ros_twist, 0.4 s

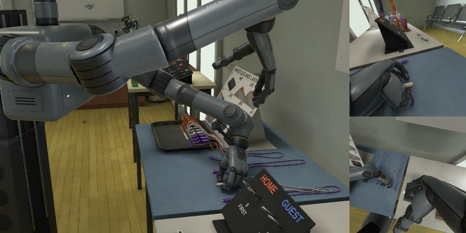R 588 -138 386, -62 24 -75, 78 15 -61, 96, tips 17 -13 122, 29 106 123, 6 107 125, -18 107 121. L 547 67 0, -44 -12 -89, -41 91 8, 11, tips 17 -28 107, 26 -65 109, 6 -44 75, -13 -40 66. Base. Camera 597 -975 558, -18 94 -30, 98 18 -1

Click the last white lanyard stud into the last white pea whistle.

right_twist: {linear: {x: 0.000, y: 0.000, z: 0.000}, angular: {x: 0.00, y: 0.00, z: 0.00}}
right_gripper: {position: 0.096}
right_thumb: {thumb_x: 0.000, thumb_y: 0.000, thumb_z: 0.000}
right_index: {index_x: 0.000, index_y: 0.000, index_z: 0.000}
right_middle: {middle_x: 0.000, middle_y: 0.000, middle_z: 0.000}
right_ring: {ring_x: 0.000, ring_y: 0.000, ring_z: 0.000}
left_twist: {linear: {x: 0.000, y: 0.000, z: 0.000}, angular: {x: 0.00, y: 0.00, z: 0.00}}
left_gripper: {position: 0.007}
left_thumb: {thumb_x: -0.002, thumb_y: -0.010, thumb_z: 0.000}
left_index: {index_x: -0.002, index_y: 0.010, index_z: 0.000}
left_middle: {middle_x: 0.000, middle_y: 0.000, middle_z: 0.000}
left_ring: {ring_x: 0.000, ring_y: 0.000, ring_z: 0.000}
cmd_vel: {linear: {x: 0.000, y: 0.000}, angular: {z: 0.000}}
